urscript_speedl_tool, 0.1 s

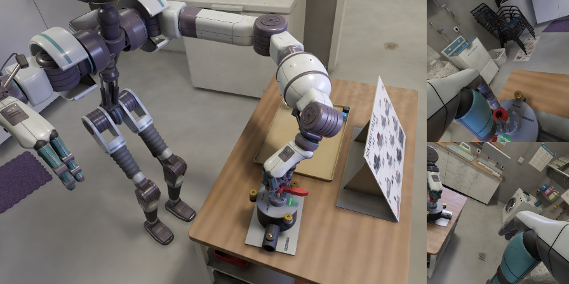R -408 501 491, 0 100 0, 77 0 -64, 119, tips 21 -14 152, 30 130 154, 6 130 155. L 103 820 630, 0 100 1, 88 0 48, 12, tips 22 -36 153, 23 -81 155, 8 -55 79. Base. Camera 1795, -8 69 72, 99 12 0

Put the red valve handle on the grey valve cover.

speedl(in_tool([0.000, 0.000, 0.000, 0.00, 0.00, 0.00]), a=5) # right
rq_move(0) # right
set_thumb([0.000, 0.000, 0.000]) # right
set_index([0.000, 0.000, 0.000]) # right
set_middle([0.000, 0.000, 0.000]) # right
speedl(in_tool([0.002, 0.002, 0.084, 0.00, 0.00, 0.00]), a=5) # left
rq_move(255) # left
set_thumb([0.000, 0.000, 0.000]) # left
set_index([0.000, 0.000, 0.000]) # left
set_middle([0.000, 0.000, 0.000]) # left
set_base([0.000, 0.000, 0.00])
